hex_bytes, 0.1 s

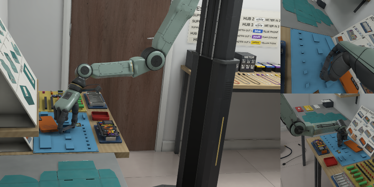R -266 682 1644, 0 100 0, -51 0 -86, 41, tips 19 14 149, 19 97 150, 8 52 83, -13 48 73. Camera 705, 3 29 96, 100 -9 0

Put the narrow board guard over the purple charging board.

8008007CE800800800C58800800800800800800800800800800800800
